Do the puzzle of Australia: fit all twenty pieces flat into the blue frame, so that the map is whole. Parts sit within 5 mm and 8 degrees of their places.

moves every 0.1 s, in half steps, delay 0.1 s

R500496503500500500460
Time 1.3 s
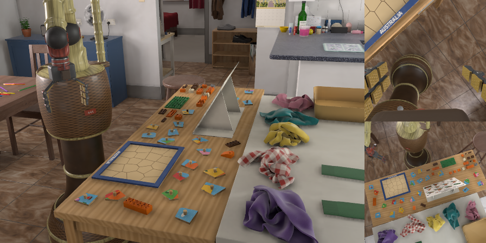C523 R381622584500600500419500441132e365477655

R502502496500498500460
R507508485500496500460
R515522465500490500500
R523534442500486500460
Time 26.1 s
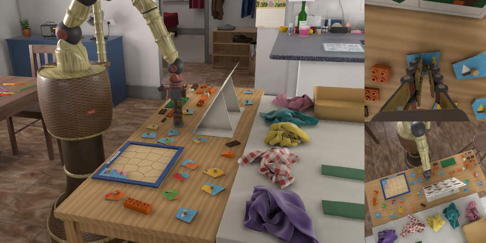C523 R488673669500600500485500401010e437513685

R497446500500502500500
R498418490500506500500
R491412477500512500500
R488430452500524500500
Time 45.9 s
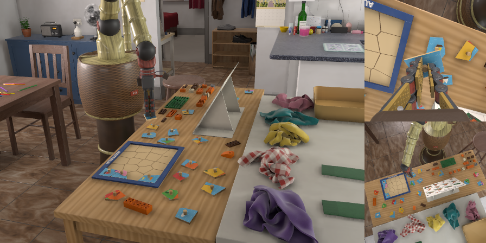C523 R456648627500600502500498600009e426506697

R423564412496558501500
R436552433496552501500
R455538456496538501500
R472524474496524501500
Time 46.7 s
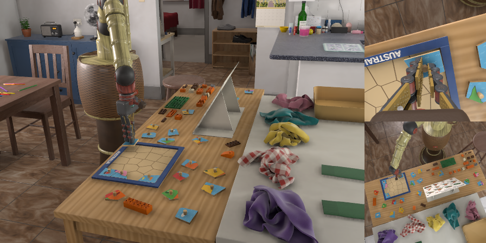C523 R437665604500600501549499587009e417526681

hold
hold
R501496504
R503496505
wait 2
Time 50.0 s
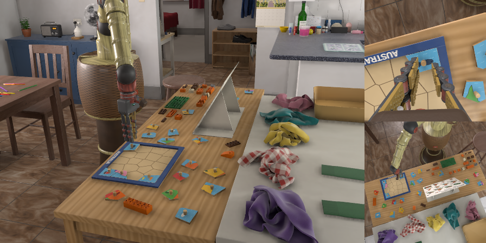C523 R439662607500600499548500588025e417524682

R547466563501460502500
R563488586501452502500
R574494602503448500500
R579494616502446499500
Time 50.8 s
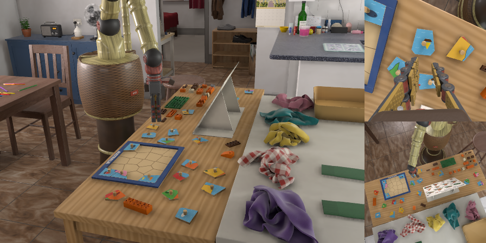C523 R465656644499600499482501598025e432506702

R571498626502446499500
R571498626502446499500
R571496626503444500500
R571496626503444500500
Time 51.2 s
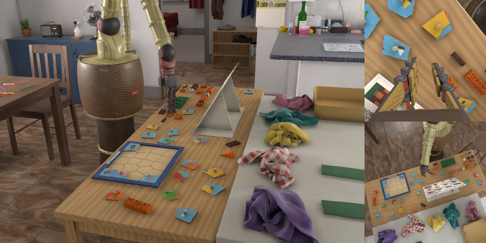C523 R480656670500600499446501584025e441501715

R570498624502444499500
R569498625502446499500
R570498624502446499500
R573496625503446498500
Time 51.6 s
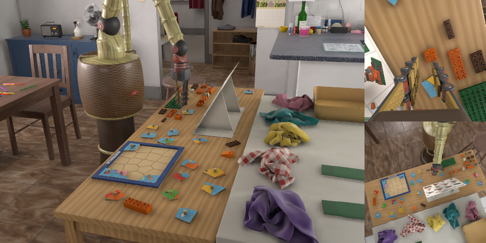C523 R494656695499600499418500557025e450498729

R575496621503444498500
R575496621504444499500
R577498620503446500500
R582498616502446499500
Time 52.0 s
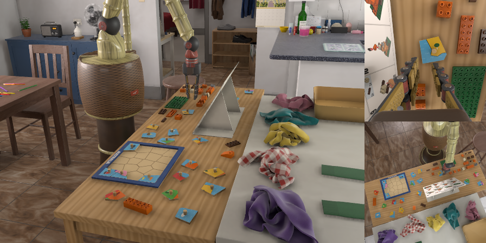C523 R510656720499600499402499521025e458498743

R583496615503446498500
R585498614503444498500
R590496610503446498500
R593498608502446499500
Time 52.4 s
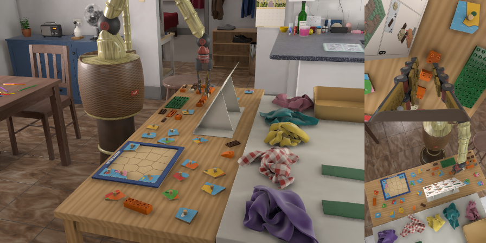C523 R527656744499600499402499482025e467501757

R598496605502446499500
R601496602502444499500
R605496597503444498500
R609496592503444498500
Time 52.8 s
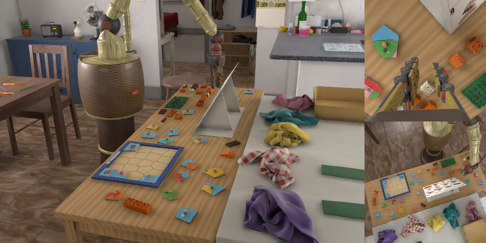C523 R547656765499600499416499446025e476507769

R611498585502446499500
R616498582502446499500
R617502576502446499500
R614508564502448496500
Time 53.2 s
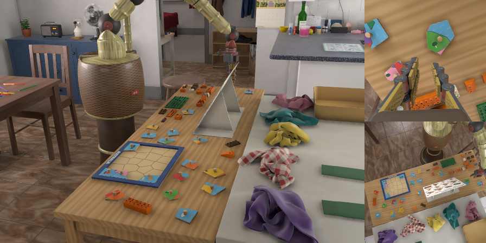C523 R570656783498600499442499418025e487520779

R608516556502450496500
R595520545502452496500
R585524538500454497500
R562524525500464497500
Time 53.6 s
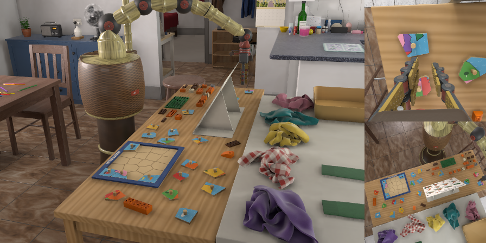C523 R592660794499600500475499403025e497541786

R538520515500474497500
R519508506
R506498501500496497500
hold
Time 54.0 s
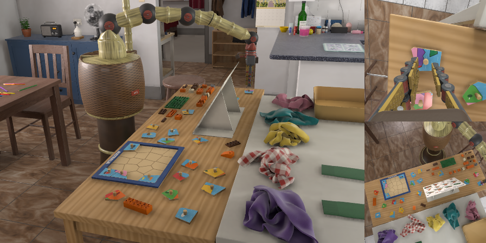C523 R600664797499600500490499401025e501558788

hold
hold
R494496499
R494500499
R493516497
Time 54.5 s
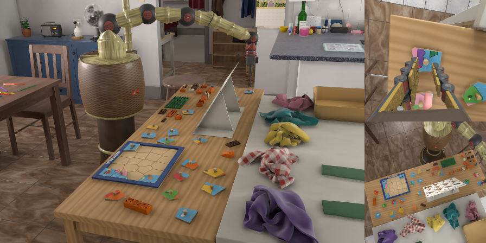C523 R600664797500600500490500401026e501559788

R495532496
R495540496
R496532498502500499475
R492518499
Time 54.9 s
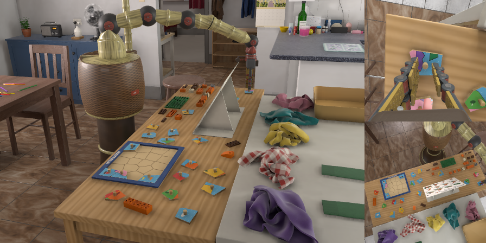C523 R601670797499600500490500401025e502565788

R492504499
hold
hold
hold
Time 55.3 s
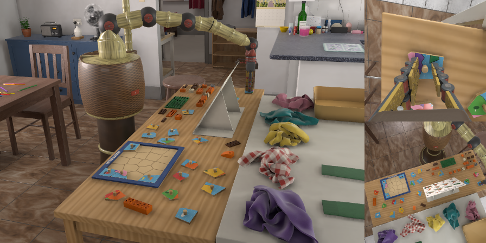C523 R601673797500600500490500401023e502567787

hold
hold
hold
hold
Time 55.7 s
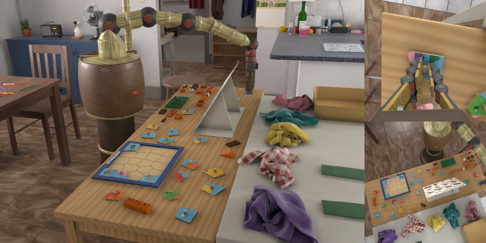C523 R601674797500600500490500401010e502567787

hold
hold
R492494499
R488494496
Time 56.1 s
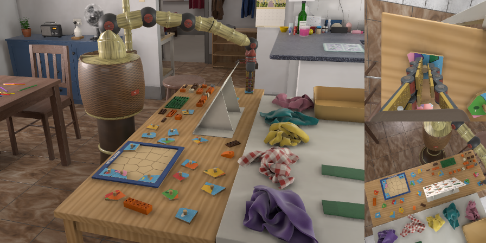C523 R601674797500600500490500401009e502567787

hold
R490494500
R493494500
hold
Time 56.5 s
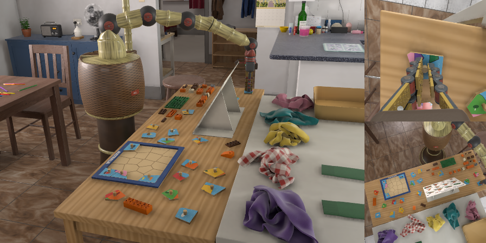C523 R600674797500600500490500401009e501565787

R494492499
R494470499
R494440499
R494418499
R493420500
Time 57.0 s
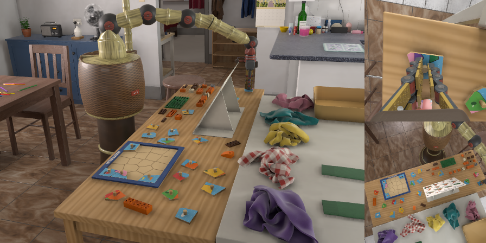C523 R600669796500600500490500401009e501560787

R494446499
R496474501
hold
hold
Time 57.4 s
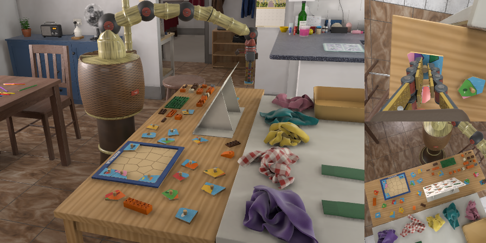C523 R599658796500600500490500401009e500552787

hold
B502495500
B507483500
B512468501
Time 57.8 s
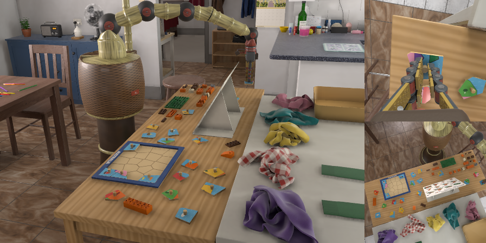C523 R599658796500600500490500401009e500552787

B517455501
R491492491 B520447500
B522443500
B522443500
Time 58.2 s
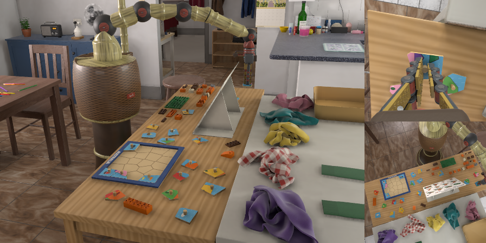C523 R594658779500600500490500400009e495551770

B520448500
B517457500
B512470500
B506484500
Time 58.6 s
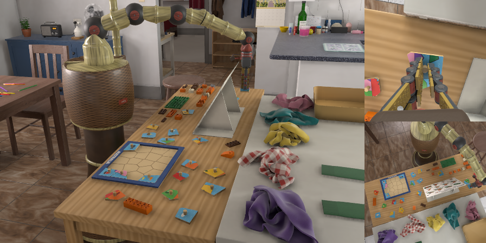C523 R587658758500600501490501400009e488552749

hold
hold
hold
hold
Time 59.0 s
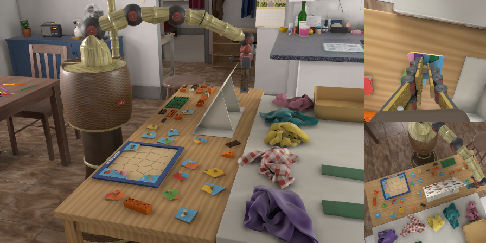C523 R586658755500600500490500400009e487552745

R494492492
hold
hold
hold
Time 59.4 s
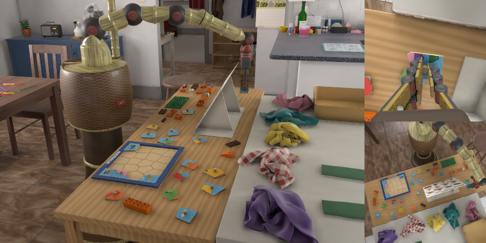C523 R586658754500600500490500400009e487552745

R494480499
R493462497
R496432498
R493416500
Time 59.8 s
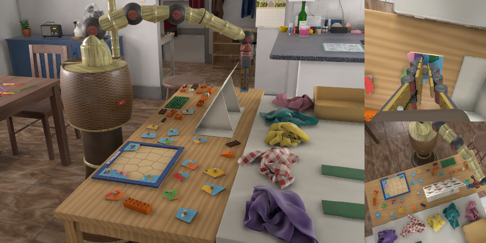C523 R586655754500600500490500400009e486549745

R496396501
R493390500
R483390497500504500500
R469396495500508500500
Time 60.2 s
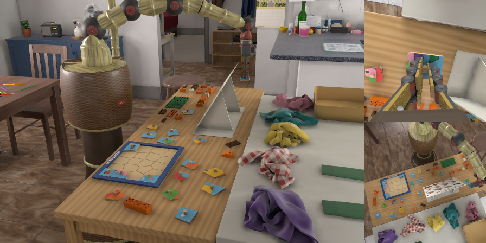C523 R586637754500600500490500400009e484537744

R444414490498514501500
R421432485498518501500
R398462476500520503500
R383480470501522502500
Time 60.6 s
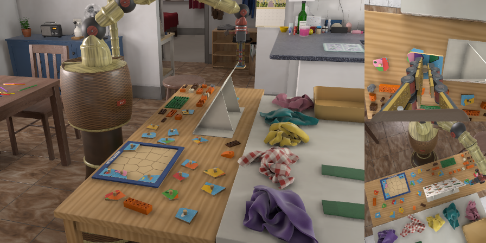C523 R576620752501600500482500402009e475516743

R375494461501524502500
R372496453501526502500
R373496445500524503500
R374496439500524503500
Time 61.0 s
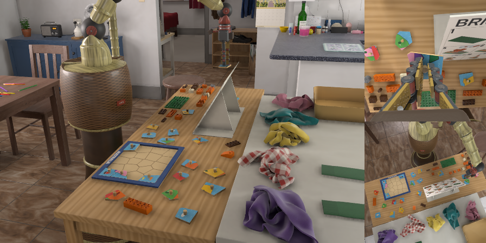C523 R552618745502600500466501406009e459496739

R380496430500524503500
R384496425500526503500
R390498416500526503500
R395498410500524503500
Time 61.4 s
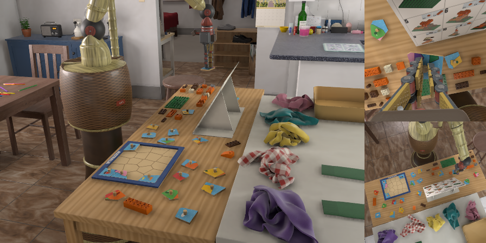C523 R528617731501600501450501413009e443484733

R402496403500524503500
R406496397498524501500
R412498393498524501500
R415498389498524501500
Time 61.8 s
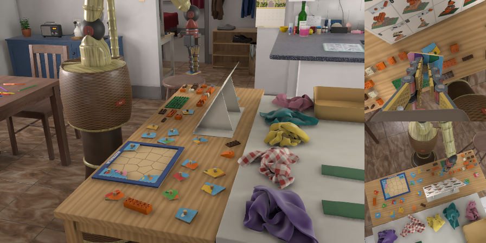C523 R508618712501600501436501423009e431477725

R421496384497526502500
R426498381497526502500
R432496379498524501500
R434498378498524501500
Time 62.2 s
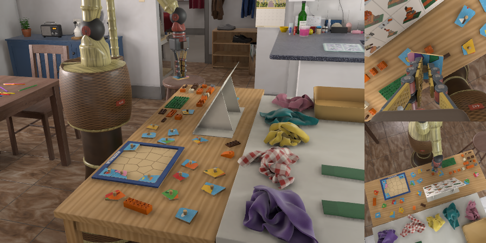C523 R492618690501600501423501436009e422474716

R436496374498524501500
R437498373497524502500
R442496372497524502500
R445498373497524502500
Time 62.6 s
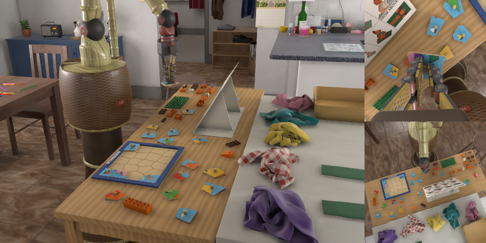C523 R479618665501600501413502450009e417474706

R444498371498524501500
R442500369498526501500
R444510368498526501500
R444524371497524502500
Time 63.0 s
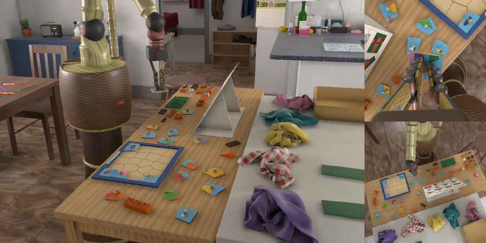C523 R468618639501600501406501466009e415477694

R444544371497524502500
R442558372496524501500
R440574373497524500500
R439584374497524500500
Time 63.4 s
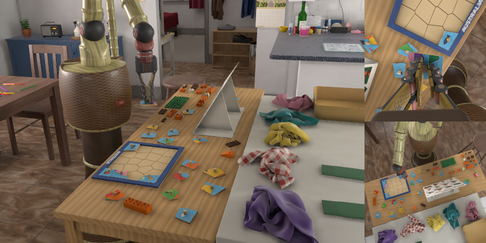C523 R457626613500600501402500483009e414486677

R435592377497524500500
R432594379496526501500
R428594384496526501500
R428588391496524501500
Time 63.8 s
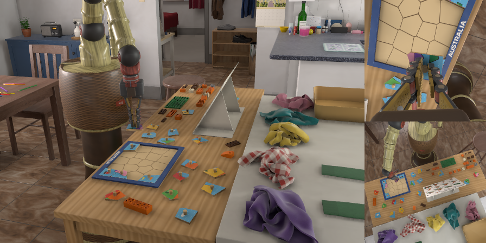C523 R444644588500600502400500500009e412503657

R434578407496522501500
R444566424496520501500
R462550449496516501500
R475532468497512500500
